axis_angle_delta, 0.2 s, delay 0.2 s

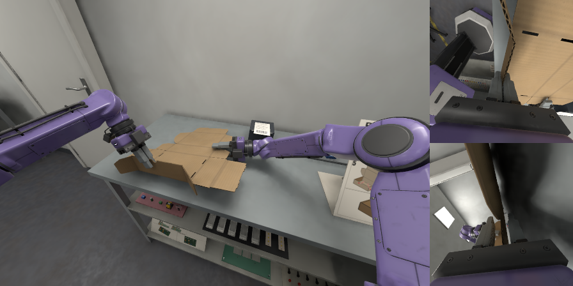R 610 -59 62, 28 94 -18, -19 -13 -97, 30. L 503 177 108, -26 -40 -88, 87 -49 -4, 7. Base. Camera 137 -9 455, 80 -8 -60, -10 -100 0

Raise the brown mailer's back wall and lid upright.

right position: 0.1 0.3 -0.1; rotation: 0.75 -0.61 -0.27 1.9; gripper: 0.0
left position: 0.0 0.0 0.0; rotation: -0.77 0.64 0.04 0.2; gripper: 0.0
